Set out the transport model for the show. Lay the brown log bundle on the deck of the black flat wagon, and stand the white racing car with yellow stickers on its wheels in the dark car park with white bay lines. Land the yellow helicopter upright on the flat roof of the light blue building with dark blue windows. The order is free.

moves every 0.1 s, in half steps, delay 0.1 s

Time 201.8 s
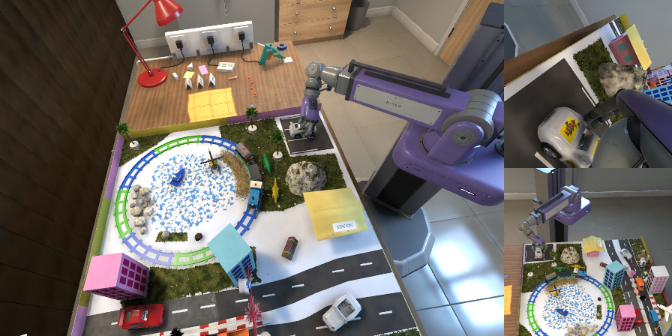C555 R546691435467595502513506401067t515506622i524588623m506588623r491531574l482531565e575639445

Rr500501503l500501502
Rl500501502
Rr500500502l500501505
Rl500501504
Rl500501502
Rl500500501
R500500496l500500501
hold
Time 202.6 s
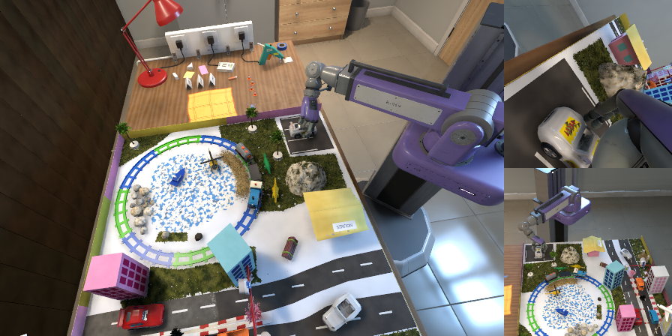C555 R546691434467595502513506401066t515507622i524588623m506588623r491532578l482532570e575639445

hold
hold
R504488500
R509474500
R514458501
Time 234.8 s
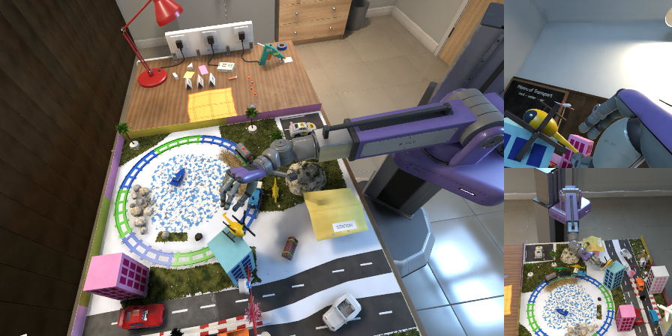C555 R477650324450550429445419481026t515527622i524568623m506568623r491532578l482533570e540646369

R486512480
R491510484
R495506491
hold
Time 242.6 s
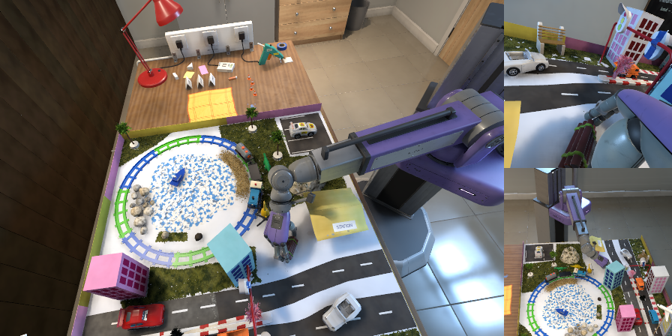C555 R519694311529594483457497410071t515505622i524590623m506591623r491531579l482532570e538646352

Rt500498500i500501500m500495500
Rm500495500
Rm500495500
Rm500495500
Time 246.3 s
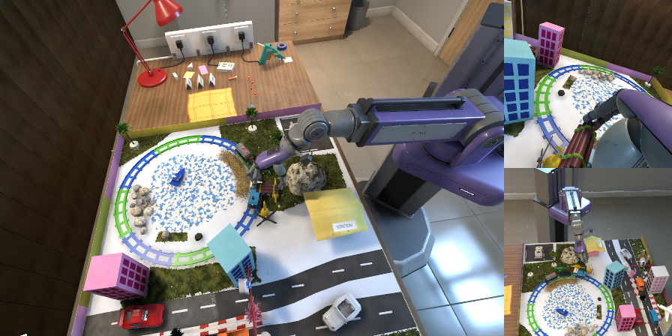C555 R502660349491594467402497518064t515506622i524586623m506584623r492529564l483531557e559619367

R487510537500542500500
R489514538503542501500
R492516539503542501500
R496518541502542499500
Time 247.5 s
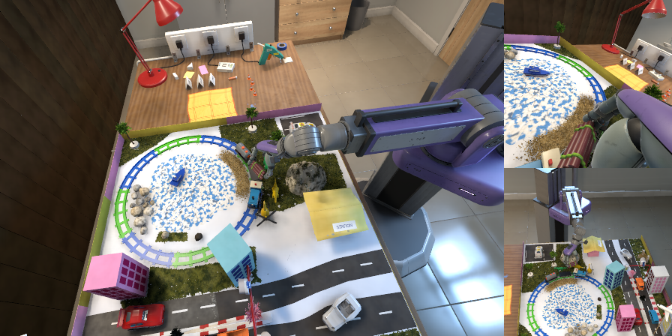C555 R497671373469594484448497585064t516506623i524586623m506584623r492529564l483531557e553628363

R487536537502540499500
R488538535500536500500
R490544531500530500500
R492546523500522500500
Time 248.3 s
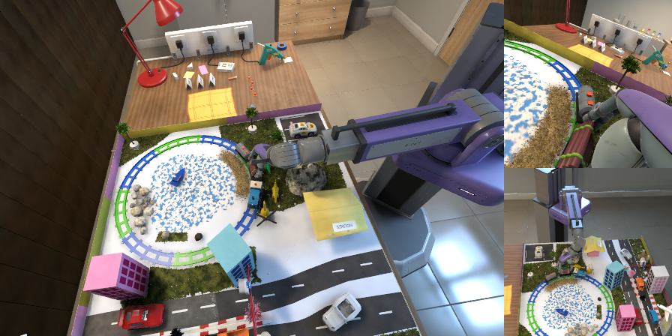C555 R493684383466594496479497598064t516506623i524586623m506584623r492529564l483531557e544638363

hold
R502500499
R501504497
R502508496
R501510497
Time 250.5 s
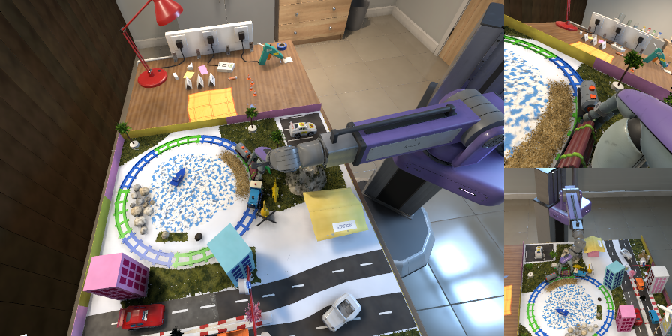C555 R493688382466594496479497598068t516504623i524588623m506586623r492529565l482531556e544641362

Rt500496500i500504500m500504500
Ri500507499m500507500r500500503l500500502
Rr499500503l500500508
Rt500500499i500503499r499501509l500500507
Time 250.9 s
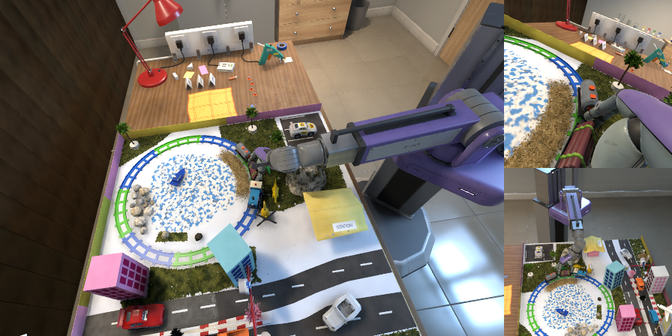C555 R493688382466594496479497598077t515501623i524594622m506592623r493529567l483530559e544641362

Rl499501509
Ri500499501r499501504
Ri500498500r499501503l500501505
Rt499501500r500501503l500501503
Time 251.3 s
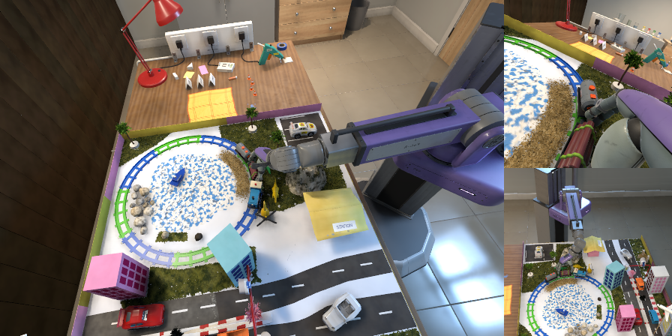C555 R493688382466594496479497598077t516501622i524594622m506593623r491530575l482531567e544641362

Ri500499500r500501503
Rr500501502l500501502
R503490501l500501502
R505476502
R508458502
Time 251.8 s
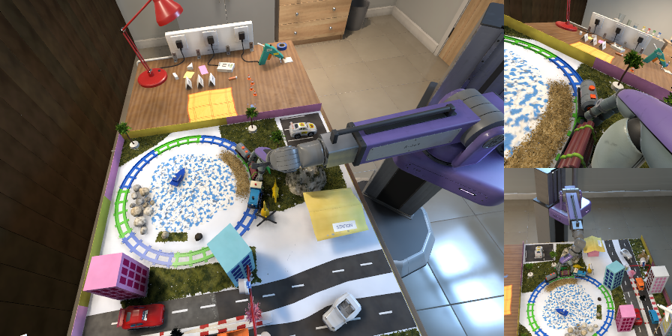C555 R494687382466594496479497598076t515502622i524593622m506593623r491531578l482532570e544640362

R510446501
R510444497500494500500
R506450490499486498500
R503466489499486498500
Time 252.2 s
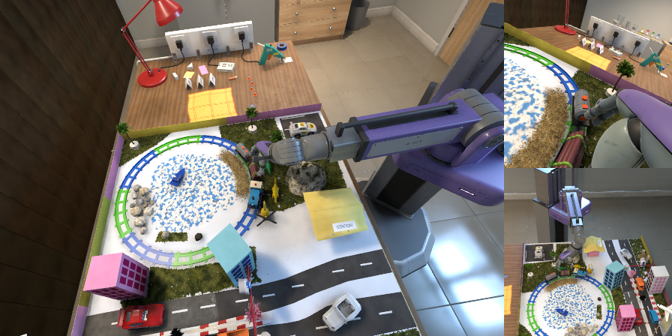C555 R495677382467594495477497597076t515502622i524593622m506593623r491531578l482532570e547632363

hold
R501496497
hold
hold
R502488487499486498500t500502500i500491501m500498499
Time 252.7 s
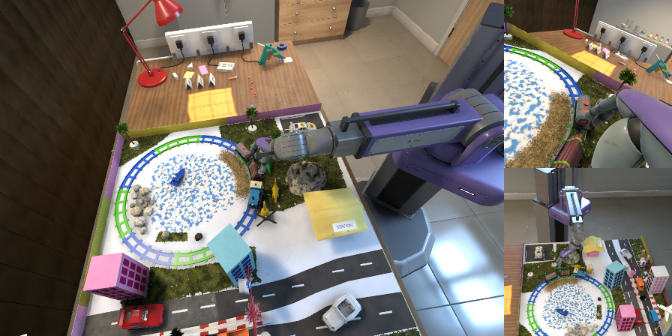C555 R495674381468594493472497596076t515502622i524593622m506593623r491531578l482532570e547630363

R504478475500472496500t500505500i500487501m500495499
R505474465500462496500t500508500i500486501m500492500
R505476465500460496500t500511500i500488500m500490500
R505478465500458496500t500509500i500489500m500489500
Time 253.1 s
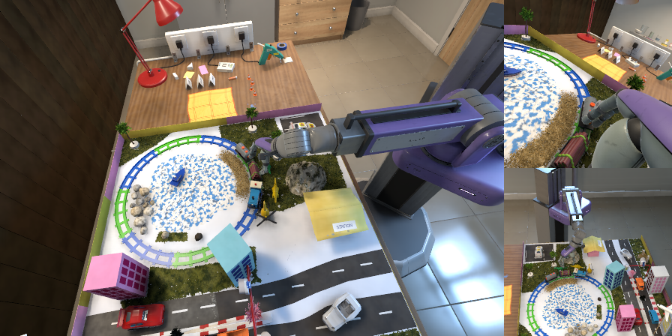C555 R496671376472595488455498589060t515508622i524579623m506587623r491531578l482532570e551626363

R503480464500458496500t500507500i500495500m500489500
R504482463502458496500t500506500i500495500m500489500
R504484463502458496500t500507500m500495500
R504486463502458496500t500507500m500495500
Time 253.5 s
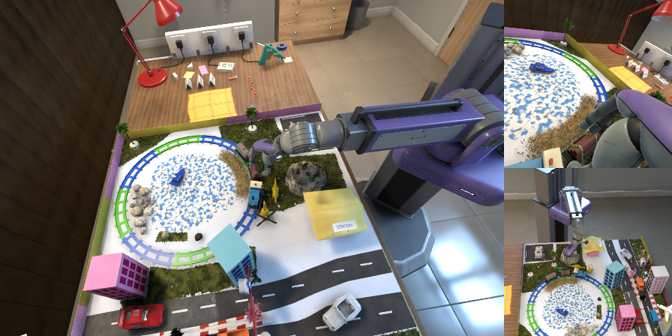C555 R497667368479596482432499573039t515518622i524571623m506573623r491531578l482532570e554623364

R504486463500460496500t500507500m500497500
R504488463502458495500t500501500i499497500m500496500r500500499l501500500
R504488463502458496500i499500500m500499500l501500501
R504490463502458496500t500502500
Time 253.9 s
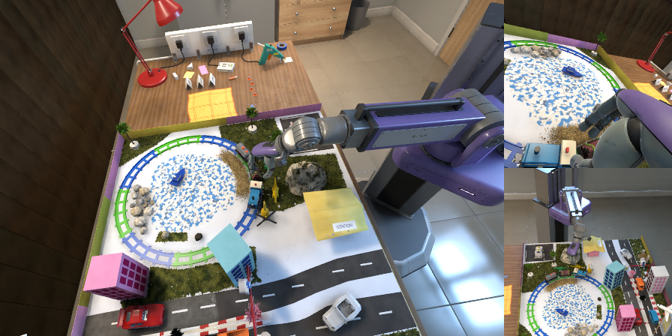C555 R498665361488597479414500552030t515524622i524568623m506569623r491531578l482532570e554620364

R505490460502460496500t500505500i500499500m500499500l501500500
R505492460503460498500t500501500i501500500m500500501l500500501
R505494460503458498500t500501500m500500501
R505496460503458498500i500501500m500501500l500500501
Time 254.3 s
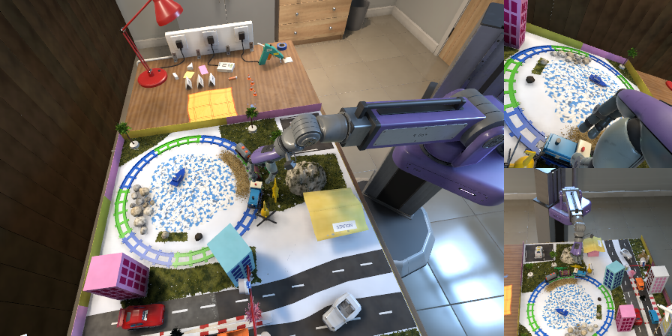C555 R499663353495598480404501527028t515526622i524568623m506569623r491532578l482532570e554619364

R505498460503460498500m500500499
R504500463502464499500
R505504468502466499500
R504510475502472499500
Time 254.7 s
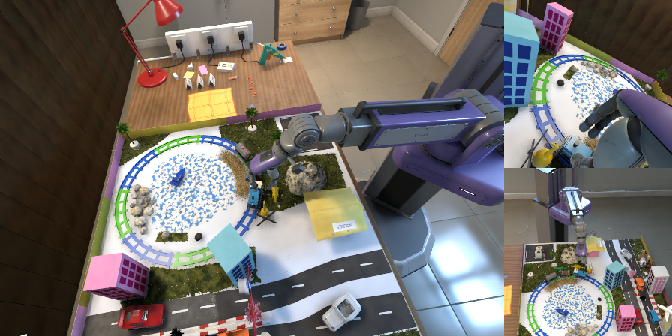C555 R500663346501598482400501501028t515526622i524569623m506569623r491532578l482532571e552618363

R504514479502480499500
R504512486500488500500
hold
hold
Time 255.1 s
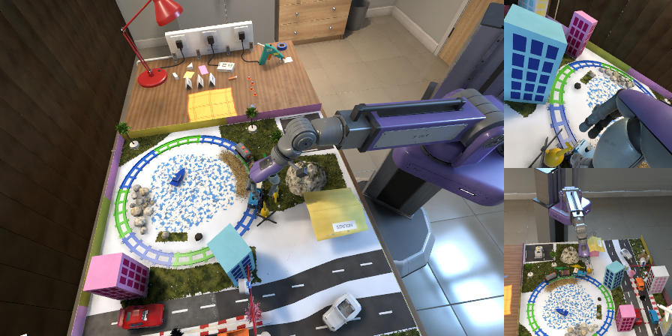C555 R501666342504599483401502488028t515526622i524569623m506569622r491532578l482532571e551620362

hold
R501516497
R502534495
R502548492
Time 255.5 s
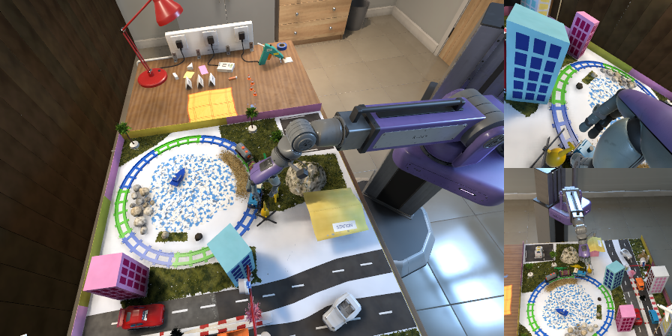C555 R501669342504598483401502488028t515526622i524569623m506569622r491532578l482532571e551622362

R502550492
R502548492
R501540493
R502532495
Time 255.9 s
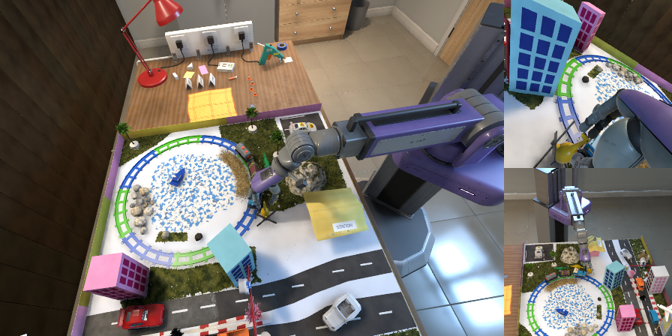C555 R501678340504598483401502488028t515526622i524569623m506569622r491532578l482532571e551630361

R502522496
R503514498
hold
hold
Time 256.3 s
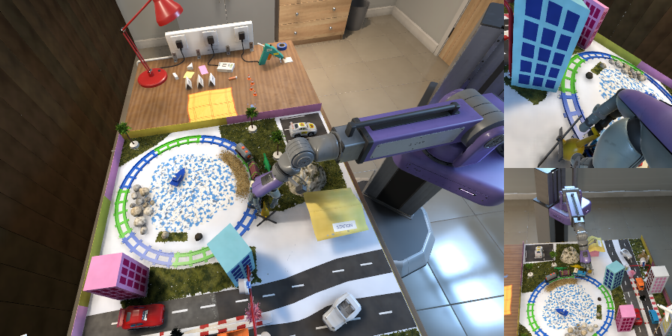C555 R502681340504599483401502488028t515526622i524569623m506569622r491532578l482532571e551633360

hold
Rt500504500i500496500m500497500
Rt500505500i500495500m500496500
Rt500505500i500495500m500496500
Rt500504500i500494499m500496500
Rt500504500i500495499m500496500
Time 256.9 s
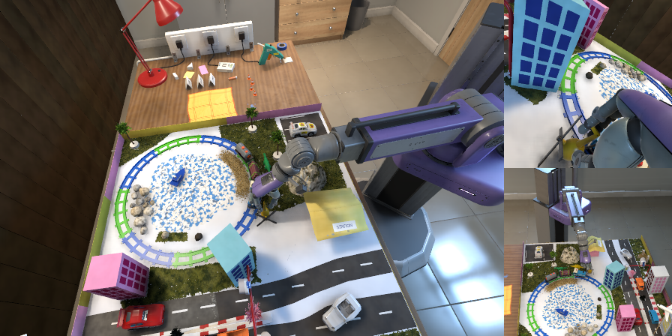C555 R502681340504599483401502488019t515531622i524564623m506565622r491532578l482532571e551632360

Rt500504500i500496499m500496500
Rt500504500m500496500
Rt500504500m500496500
Rt500504500m500496500
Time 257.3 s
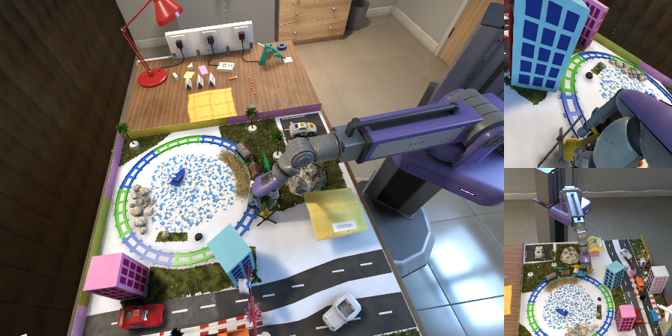C555 R502681340504599483401502488010t515535622i524559622m506560623r491532578l482532571e551632360

Rt500504500i500501500m500496500
Rt500504500m500496500
Rt500504500i500505501m500496500
Rt500505500i500505501m500496500
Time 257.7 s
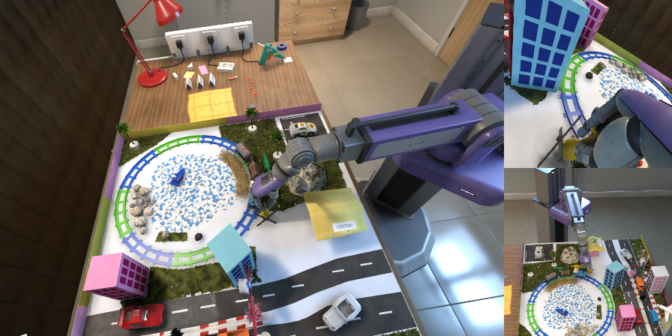C555 R502681340504599483401502488003t516540622i524560622m506555623r491532578l482532571e551632360

Rt500503499i500502501m500499500
Rt501509496i499495499m500496498r500499497l501500498
Rt499502500i500498500m500498500r500499500l501501500
Rt499498500i500501500m500499500
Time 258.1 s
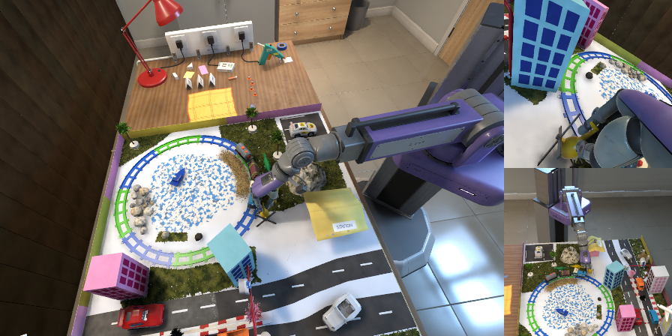C555 R502681340504599483401502488000t516544621i523562623m506552622r492531577l482532570e551632360

Rt500504498i500498500m500498499r500500499l501500500
Rt501512494i499493498m499494497r500499496l501499496
Rt501509497i499495499m499496498
Rt500506498i500497499m500497499r500499496l502499496
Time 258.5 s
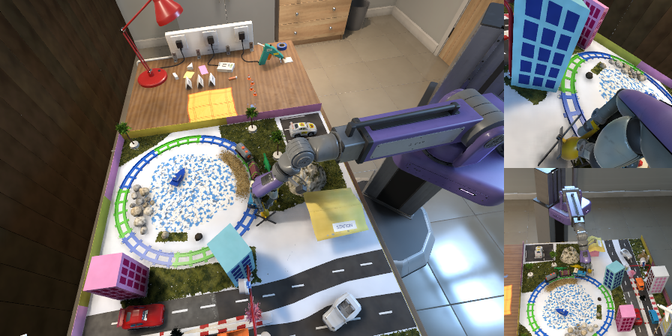C555 R502681340504599483401502488000t516545621i523561623m506551622r492530575l483531567e551632360

R500496500r500499496l501500496
R501492502501500502500t500506497r500499496l501500496
R503486501500500504500t500507497i499496499r500499496l501499496
R506480494500498504500t500508497m499496498r500499496l501500496
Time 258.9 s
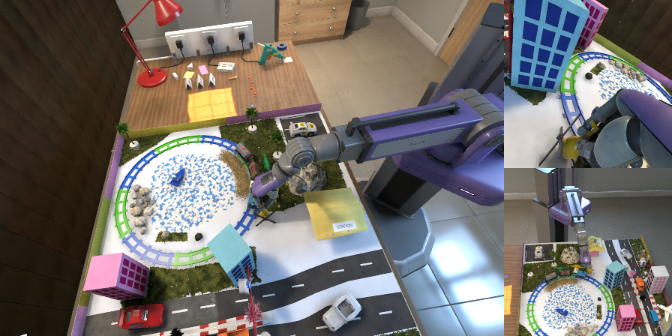C555 R502680340503599484401501488000t516545621i524561622m507552623r492529571l483531562e552632360

R510478485499496503500t501509496i499495499m499495497r500499496
R515482471500490500500t501510496i499494499r500499496l500500497
R522488453500486500500m500495497r500500496l500500498
R529492433500480500500
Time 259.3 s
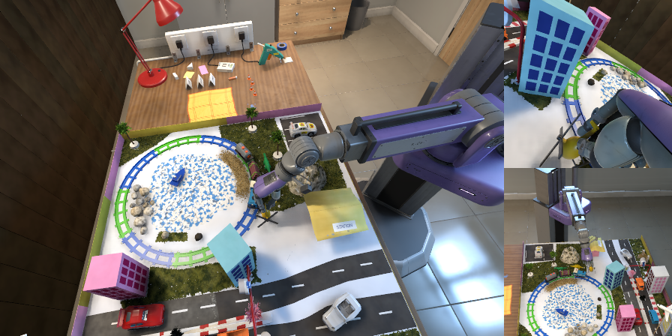C555 R504677335503599484401500483000t516545621i524561623m506551622r492528567l483531558e554629357

R537494419500476500500r500500497
R541496410499472498500t501512495m499494498r500500497
R542498405499470498500t501513494i499493498m499493497
R541500406498470501500t501515493i499492498r500501498
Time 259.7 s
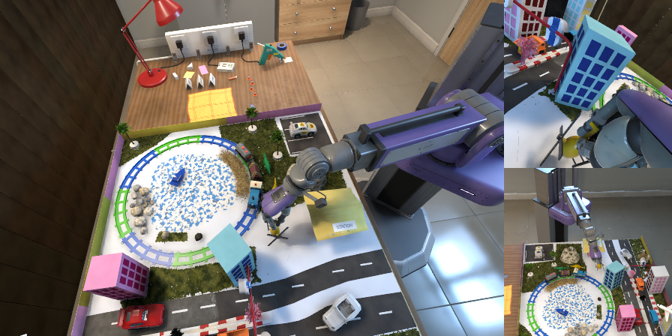C555 R512676318506599485406500466000t516545621i524561623m506550622r492528565l483531557e557629347

R542502407498470501500m499493496
R538508416497474499500i498492498
R533512428499478498500t501514493m499492496
R523518448499484498500i499495498
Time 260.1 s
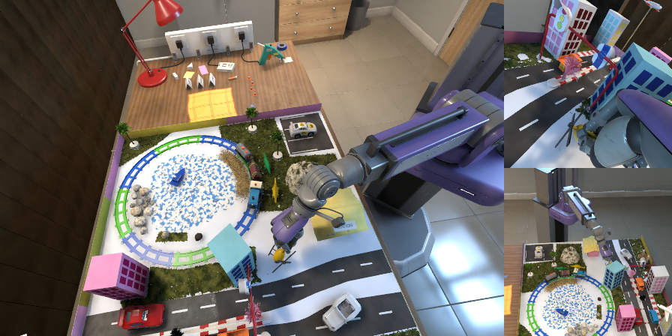C555 R519678302508599486413500450000t517550619i523557622m505548621r492529564l483531557e560630337

R517518465500488500500
R507514484t500509496i499495499m501495498
Rt500506497i499497499m501497499
R500500500t500504498i499497499m501498499
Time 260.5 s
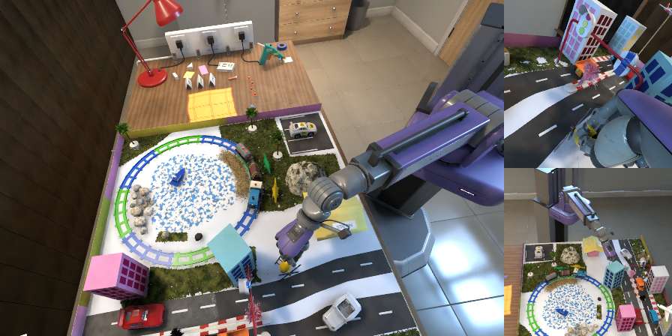C555 R521681297509599487416500446000t517550619i524559622m506547621r492529564l483531557e560632333

Rt499506497i499495499
hold
Rt499507497m499497499
R502496503493498495500
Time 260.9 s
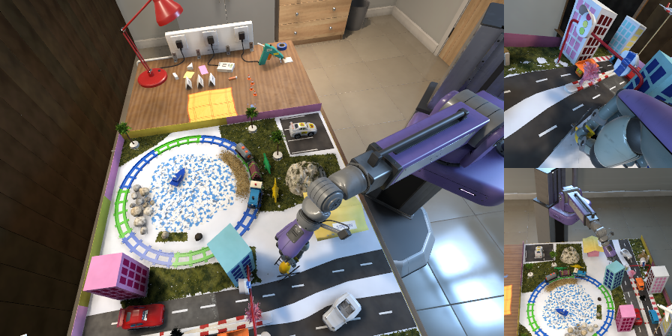C555 R521681297509599486416500446000t517550620i524559622m506547621r492529564l483531557e560632333

R505496504486496487500
R506494506477492481500
R506494506473490476500
R504494507469490474500t500508496i498495498m500497498
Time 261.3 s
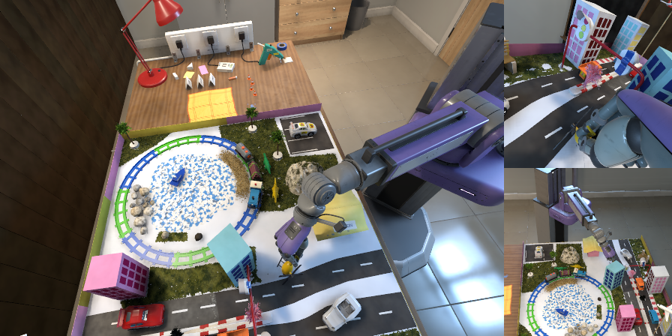C555 R523680297520595475419502442000t517550620i524558622m505547621r492529564l483531557e556633339

R504498507468490472500t500510495i498494498m500496497
R503502510467488470500t500511494i498493498m500495497
R500504512470488471500t500512494i499492498
R497508511470488471500
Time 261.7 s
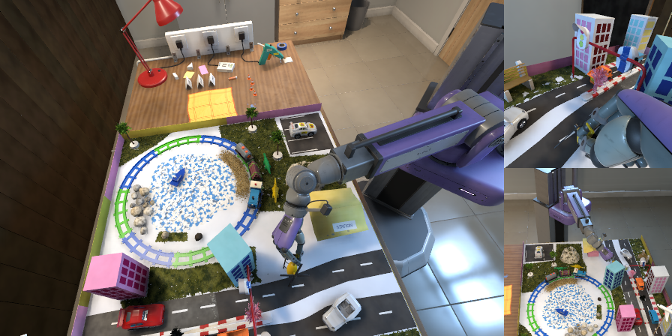C555 R524680298540582459424504435000t517551619i524559622m506546621r492529564l483531557e547638347

R494510510470490471500
R493512511473490472500
R490514515475490473500
R487518514478490473500t500509495i498494498m500497498
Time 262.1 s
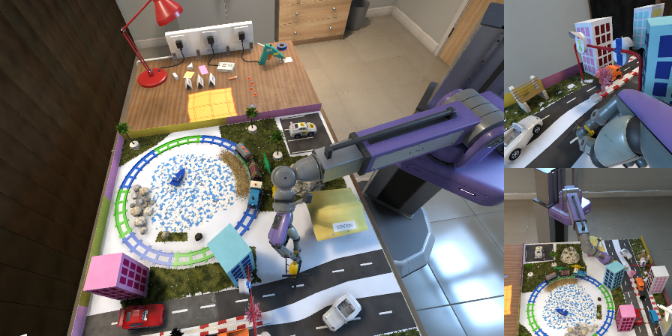C555 R523681300556564448429505429000t517551619i524558622m506546621r492529564l483531557e537648353

R482518517481490474500t500506497i498495499m500498499
R483518514482490476500
R483516514485490478500t499507497
R487514510489492485500
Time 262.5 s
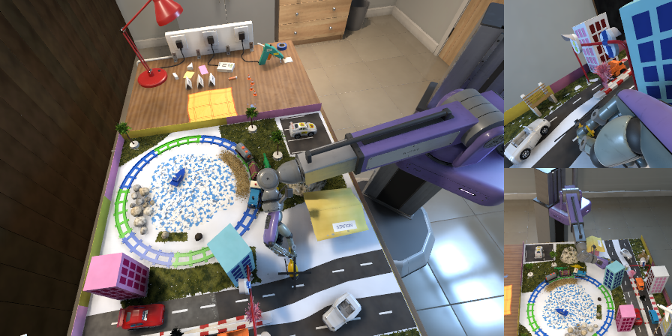C555 R520684302569548446435507424000t517550620i524559622m506546621r492529564l483531557e527657357

Ri499494498
hold
Ri499495499
hold
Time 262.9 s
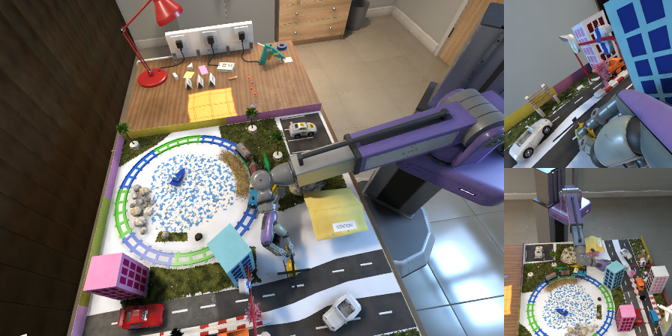C555 R519685303572544446437508423000t517551620i524559622m506547621r492529564l483531557e524659357

hold
Rt498493501i499504501
R500498500499500498500t498491502i499503501
Rt498490502
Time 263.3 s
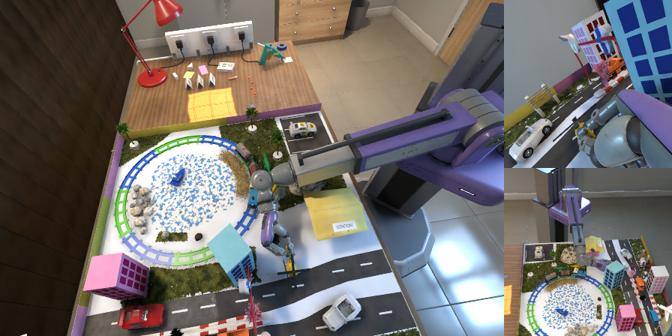C555 R519685303572544446437508423000t518547620i523561623m506545620r492529564l483531557e524659357

Rt497489502i499503500
Rt496488502i499503500
R503500501t496488502i498503500
Rt496487502i498503500m500501501
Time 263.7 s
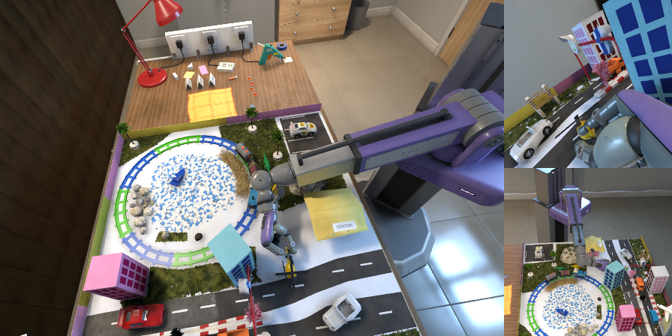C555 R519685303572543446437508423001t516537622i523564623m505543619r492529564l483531557e524660357

Rt496487501i498503500
Rt496487500i498503500
Rt497487500i498503500
Rt498488500i498503500
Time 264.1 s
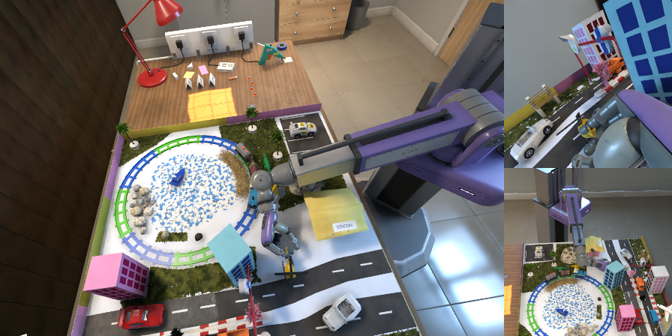C555 R519685303572543446437508423018t512522623i521566623m505544620r492529564l483531557e524660357

Ri498503500
Rt499496500i498503500
Ri499502500m500503500
Rt500500499
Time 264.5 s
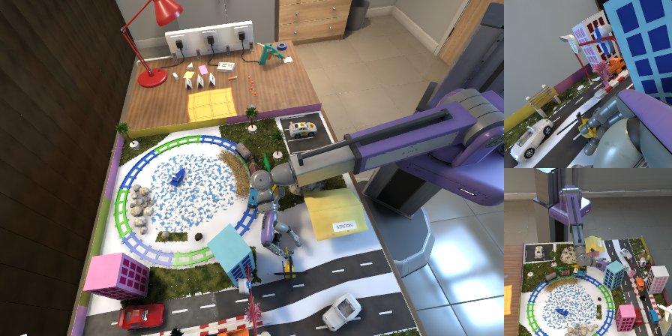C555 R520685303572543446437508423026t510514623i521566623m505544620r492529564l483531557e524660357

hold
Rt500501499i499500500m500501501
hold
Rt500501500
hold
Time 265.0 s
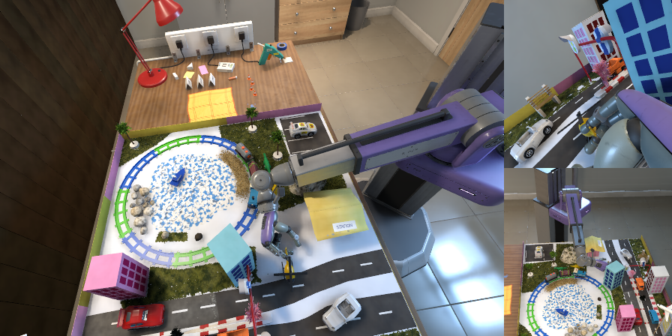C555 R519685303572543446437508423026t511516622i521568623m505546620r492529564l483531557e524660357

hold
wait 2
R500496500514500504500
R500494500522500506500
R500494500525500507500m500500499
